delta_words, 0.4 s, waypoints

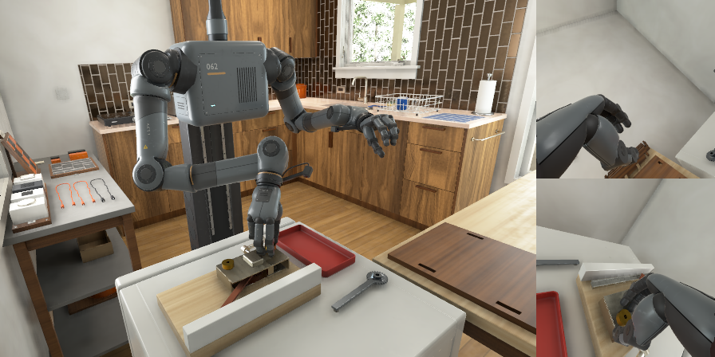R -10 403 671, 2 100 -1, -32 -1 -95, 36, tips 17 20 123, 26 73 125, 6 72 125, -13 40 67. L 312 230 874, 15 65 -75, -14 76 63, 36, tips 17 -21 124, 26 -73 125, 6 -73 124, -13 -40 67. Camera 482, -1 33 94, 100 4 0

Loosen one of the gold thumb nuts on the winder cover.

R left 1 down 1 tipaway 0 close 7t500506500i499495500m500496500r500500500 L left 1 tipaway 0 open 1t500499500i500500500m500499500r500500500
